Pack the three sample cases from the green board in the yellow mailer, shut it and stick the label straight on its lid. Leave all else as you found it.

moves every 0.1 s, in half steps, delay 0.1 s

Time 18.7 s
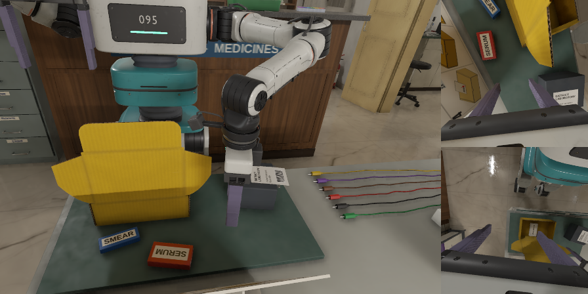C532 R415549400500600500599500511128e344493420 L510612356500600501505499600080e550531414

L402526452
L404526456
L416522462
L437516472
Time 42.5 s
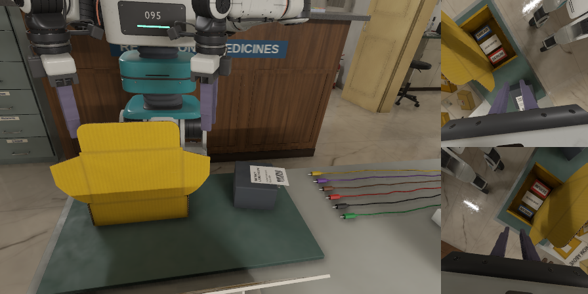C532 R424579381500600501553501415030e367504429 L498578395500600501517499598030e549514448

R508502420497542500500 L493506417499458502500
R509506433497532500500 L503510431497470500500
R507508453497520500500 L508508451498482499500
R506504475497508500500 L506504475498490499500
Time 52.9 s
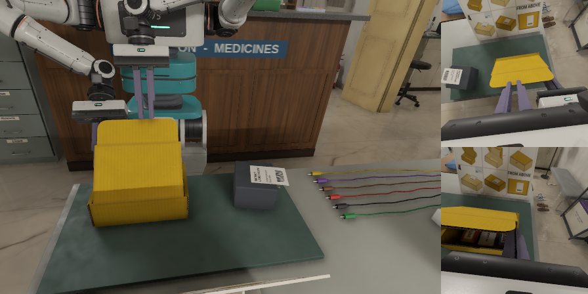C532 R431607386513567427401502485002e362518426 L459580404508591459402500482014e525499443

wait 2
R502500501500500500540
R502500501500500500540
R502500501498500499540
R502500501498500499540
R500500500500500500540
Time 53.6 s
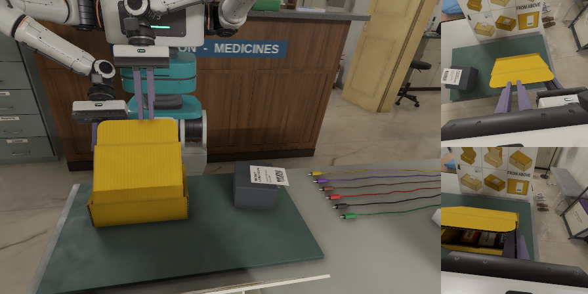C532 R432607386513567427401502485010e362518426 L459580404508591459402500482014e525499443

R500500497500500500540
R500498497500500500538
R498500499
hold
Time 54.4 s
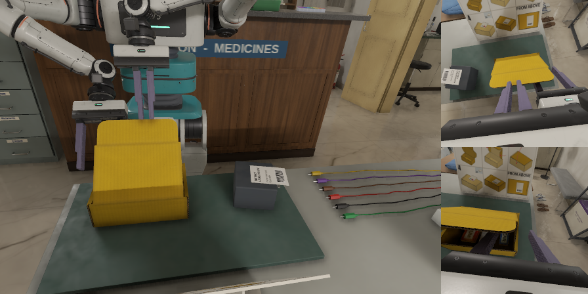C532 R432607386513567427401502485080e362518426 L459580404508591458402500482014e525499443

R496476527
R494462540e491474509
R491460543e493472510
R479470529
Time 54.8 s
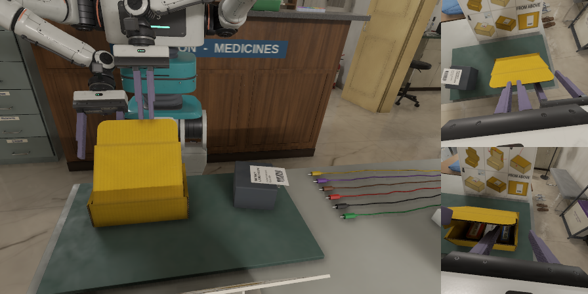C532 R431601393513567427401502484080e361515427 L459580404508591458402500482014e525499443

R460488508e444506524
R439498489503500500500e408532543
R422500479504500501500e379546566
R431496463514500505500e406530563
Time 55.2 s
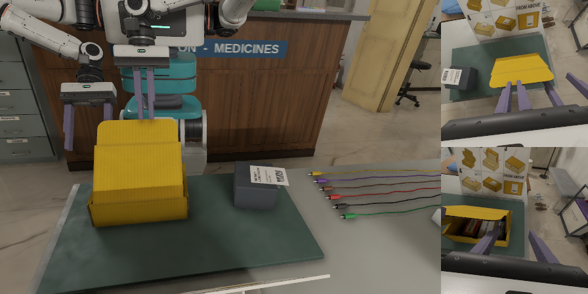C532 R420598393513568428401503485080e349516433 L459580404507591458402500482014e525499443

R464488440529498508500e462502532
R504482426539496511500e517484490
R534486426542496510500
R557498435537498507500
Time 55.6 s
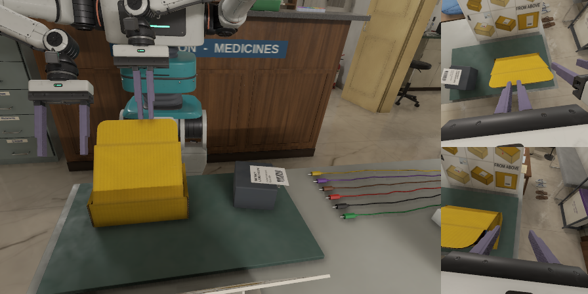C532 R416595378509585449401500483080e343516437 L459580404507591458402500482014e525498443

R576514449527498504500
R584528462519500504500
R588534467515500503500
R588536467513500502500
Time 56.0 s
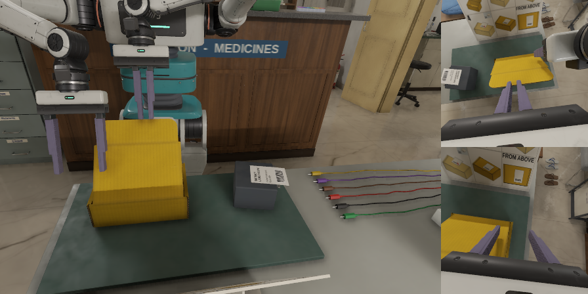C532 R434600368506593464402500482080e365518425 L459580404507591458402500482014e525498443

R588536467513500502500
R585538467512500504500
R582540468512500504500
R568546477513500502500
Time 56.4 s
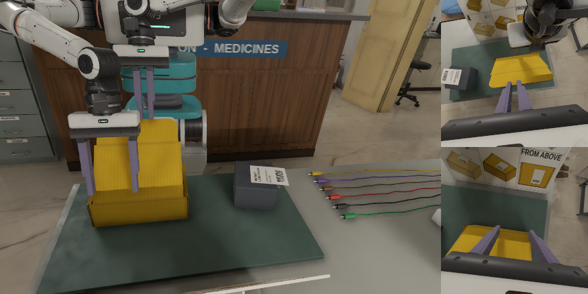C532 R451606362505596474402500482080e383524421 L459580404507591458402500482014e525498443

R539554491512500501500
R513554502508500503500
R499536512505500503500
R496516517 L502506501498500499500
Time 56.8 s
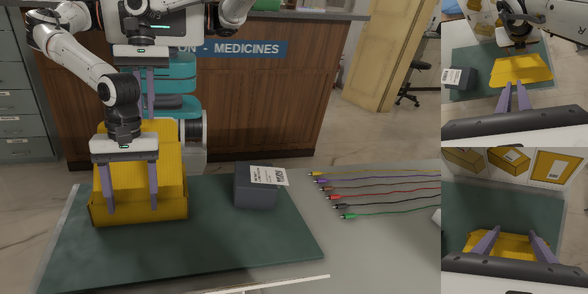C532 R459617361503598483402500482080e401534421 L459580404507591458402500482014e525498443

R496506509500500500500 L500510507491500499500
L500518514485500497500
L498522516482502497500
L498524513482500497500
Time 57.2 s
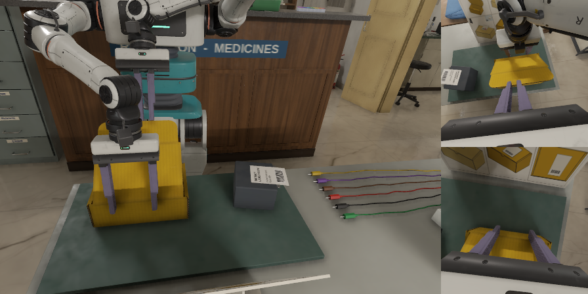C532 R458618362503598483402500482080e400535421 L458583407508586450402499483014e523498443

L499528512481500496500
L499532509481500496500
L500536503481500496500
L502536497483498496500
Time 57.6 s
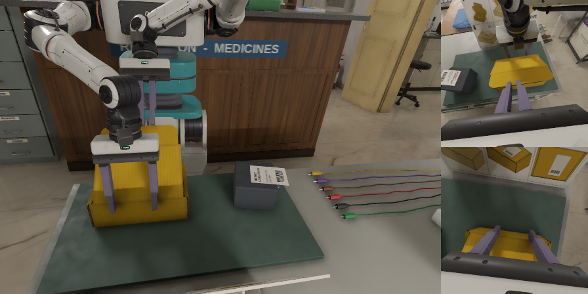C532 R458617362503598482402500483080e400535421 L458588410510579439401499483014e517499442

L503538490490498497500e468518490
R498504506 L504540483
L506540477498500499500
L507538473
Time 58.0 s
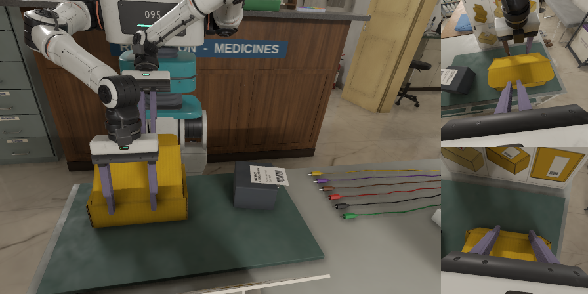C532 R458617362503598482401500483080e400534421 L458595410511575434402499483014e510502439

L507536473
L507532473
L507524473
L506518475
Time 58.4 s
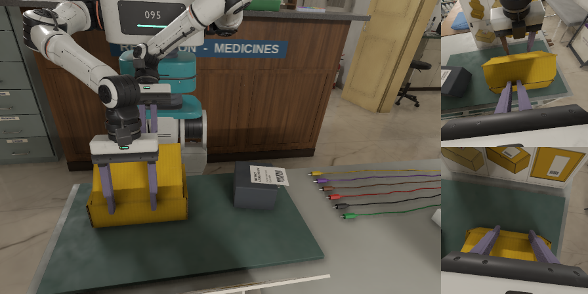C532 R458617362503598482401500483080e400534421 L459603405511574434401500483014e510507437

L506512475
L506510477
L506506482
L505504486
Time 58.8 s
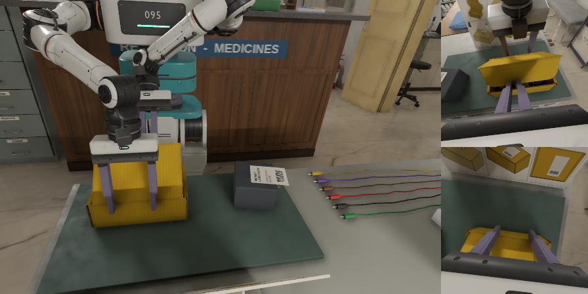C532 R458617362503598482401500483080e400534421 L459605401511574434401500483014e511510437

hold
hold
hold
L500494503e495490504
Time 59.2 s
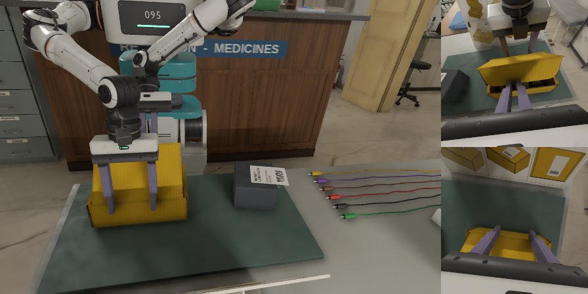C532 R458617362503598482401500483080e400534421 L460606400511574434401500483014e511510437

L500490510
L500488514
R500500503 L498488513
R503478490 L500492507
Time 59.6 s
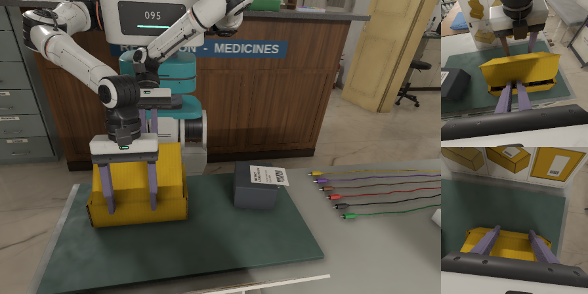C532 R458617362503598483401500483080e400534421 L459603403511574434402500483014e511508437

R506452482
R499440502506500502500
R493442537513500502500
R487448567515500503500
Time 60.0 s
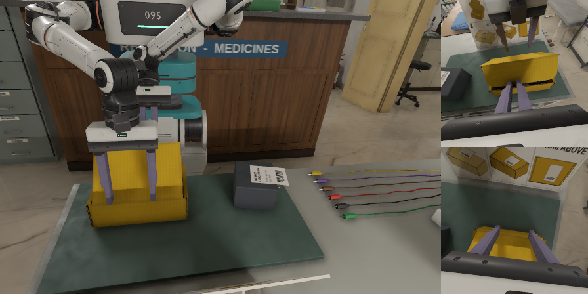C532 R458607362503599486402500482080e402531421 L459603404511574434402500483014e511508438

R486458581515500503500
R489484563510500503500e466472500 L500504500
R492508536e481492499 L501510498
R497514515e490502500 L500516493
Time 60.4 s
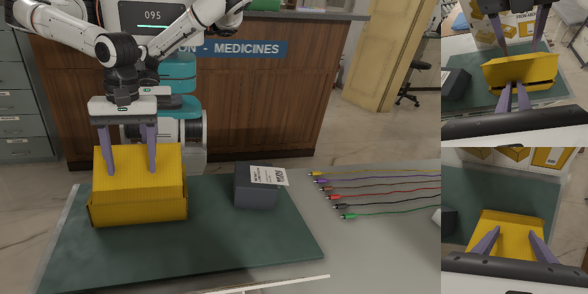C532 R456601376501600494402500482080e393523421 L459603404512574434402500483014e510508437

R498508506 L502518487
R499506504 L504514481
R499506504 L504512481
R499508504 L503510482
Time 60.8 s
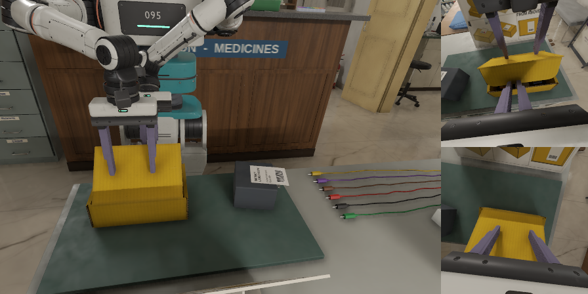C532 R456602378501600494402500483080e392523421 L460607401511574434402500483014e510510437

R499508504 L502508487
R500506503502500501500
L502500494
hold
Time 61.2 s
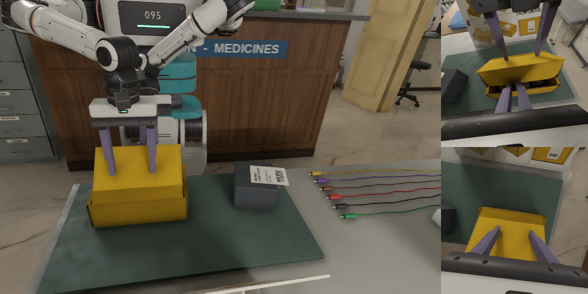C532 R456602378501600495401500483080e392524421 L460608399512574434402500483014e511511436

hold
hold
R499508504 L501504498
R500512507 L500510500
R500514507 L499512502
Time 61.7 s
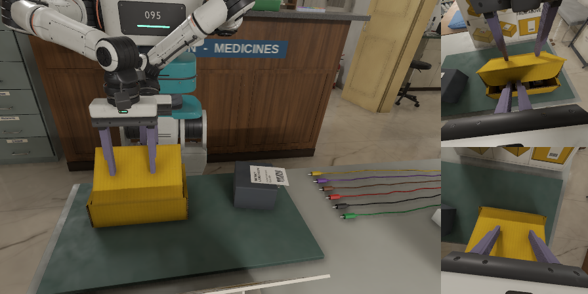C532 R455603378501600495401500483080e392524421 L460608399512575434402500483014e511512436

R500514507 L499510502
R500514507 L500506503
R500514507 L499504504
R499514504 L498502506
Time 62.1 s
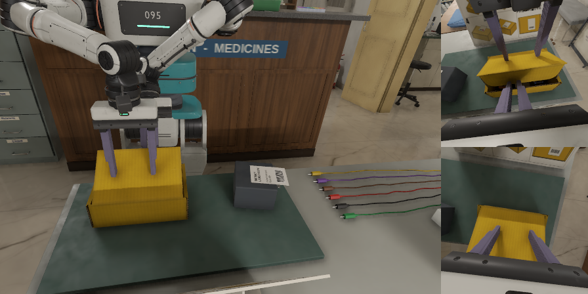C532 R455605380501600495401500483080e391525421 L460610400512574434402500483014e510513436

R499516504 L498500506
R500520507 L498492513
R500526507 L497482522
R500528507 L494476533e489482505
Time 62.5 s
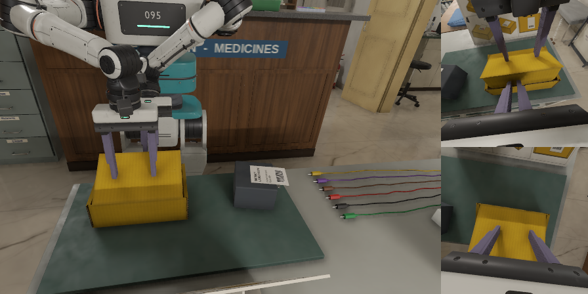C532 R455607381501600495401500483080e390526420 L459610403512574434402500482014e509513436

R499526504 L494472540e485478507
R500526503 L494478533
R500526500 L497484522
R500522500
